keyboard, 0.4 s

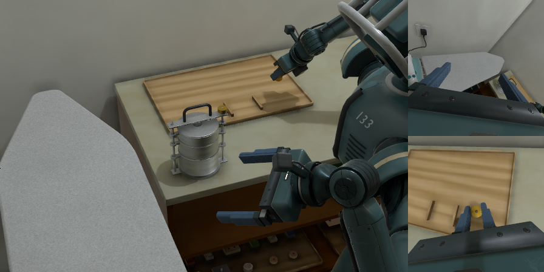R 202 1115 1781, -41 79 46, 75 1 66, 23. L 37 749 849, -81 40 43, 34 -28 90, 110. Base. Camera 1199, -1 60 80, 100 2 0

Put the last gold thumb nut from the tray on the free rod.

R> a39 r75 s51 q8 x23
